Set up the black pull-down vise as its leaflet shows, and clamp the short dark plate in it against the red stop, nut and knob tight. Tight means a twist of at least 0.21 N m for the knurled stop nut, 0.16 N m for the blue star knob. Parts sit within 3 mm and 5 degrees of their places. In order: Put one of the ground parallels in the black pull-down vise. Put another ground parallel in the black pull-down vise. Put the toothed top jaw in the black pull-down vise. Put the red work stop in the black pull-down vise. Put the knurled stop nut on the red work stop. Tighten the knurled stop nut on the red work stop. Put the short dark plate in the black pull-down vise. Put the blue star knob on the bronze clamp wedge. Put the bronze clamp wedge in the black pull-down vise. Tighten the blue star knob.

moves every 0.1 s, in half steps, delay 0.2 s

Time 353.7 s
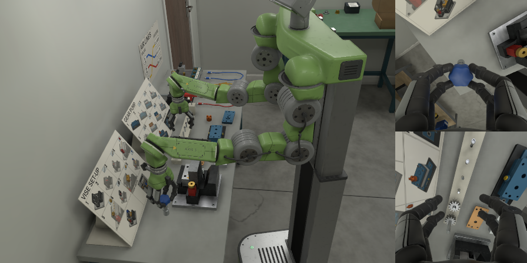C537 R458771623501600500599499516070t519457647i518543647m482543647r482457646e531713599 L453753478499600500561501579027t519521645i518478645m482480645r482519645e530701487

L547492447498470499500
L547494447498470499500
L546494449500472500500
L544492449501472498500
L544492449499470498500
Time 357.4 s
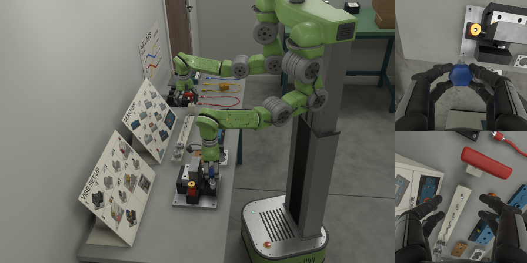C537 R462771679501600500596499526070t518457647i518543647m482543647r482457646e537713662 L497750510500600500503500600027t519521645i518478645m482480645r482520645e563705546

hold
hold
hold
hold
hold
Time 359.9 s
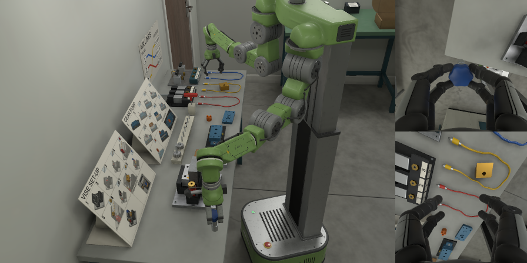C537 R503761753500600499596500526070t519457647i518543647m482543647r482457646e544704689 L498751456501600501488499599027t519521645i518478645m482480645r482520645e547697513

R547528581 Li501542475m502540477r502462479
R538542568 Li501542475m502540477r502462479
R529558548 Li502542475m502540477r502462479
R519564533 Li502542475m502540477r502462479
R511568518 Li502542475m502540477r502462479
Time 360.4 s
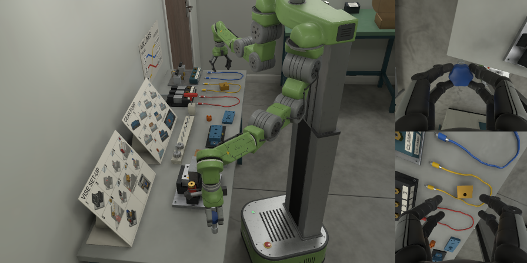C537 R513768771501600499596500526070t519457647i518543647m482543647r482457646e545704701 L498750455500600500488500599027t519521645i518478645m482480645r482520645e547698513

R505566510 Li502542475m502540477r502462479
R501554502 Li502542475m502540477r502462479
R501536498 Li502542475m502540477r502462479
R501518498 Li502542475m502540477r502462479
Li502542475m502540477r502462479
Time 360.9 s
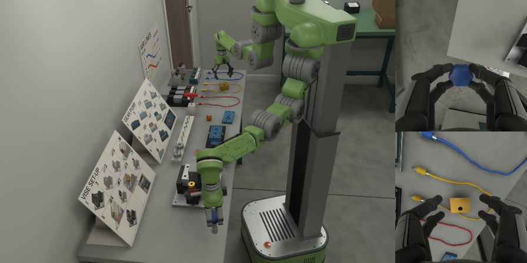C537 R515784775501600500596499526070t519457647i518543647m482543647r482457646e545710705 L498751455500600500488500599027t519521645i518478645m482480645r482520645e547698513

Li502542475m502540477r502462479
Li502542475m502540477r502462479
Li502542475m502540477r502462479
Li502542475m502540477r502462479
Li502542475m502540477r502462479
Li502542475m502540477r502462479
Li502542475m502540477r502462479
Li502542475m502540477r502462479
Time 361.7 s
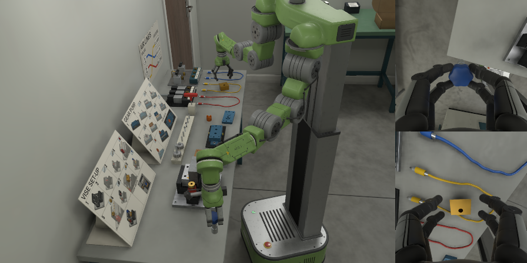C537 R515785775500600500596499526070t519457647i518543647m482543647r482457646e545711705 L498751455500600500488500599027t519521645i518478645m482480645r482520645e547698513

Li502542475m502540477r502462479
R501500498499500502500e499490502 Li502542475m502540477r502462479
R502512494e501496498 Li502542475m502540477r502462479
R503524490e502510494 Li502542475m502540477r502462479e498496499
R504538487 Li502542475m502540477r502462479
R503540488 Li502542475m502540477r502462479
R502540492 Li502542475m502540477r502462479
R503530497 Li502542475m502540477r502462479
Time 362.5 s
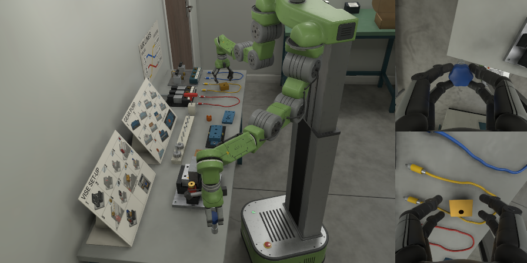C537 R515791773500600500596500526070t519457647i518543647m482543647r482457646e545713704 L498751455500600500488500599027t519521645i518478645m482480645r482520645e547697513

R502514501 Li502542475m502540477r502462479
Li502542475m502540477r502462479
Li502542474m502540477r502462479
Li502542474m502540477r502462479
Li502542475m502540477r502462479
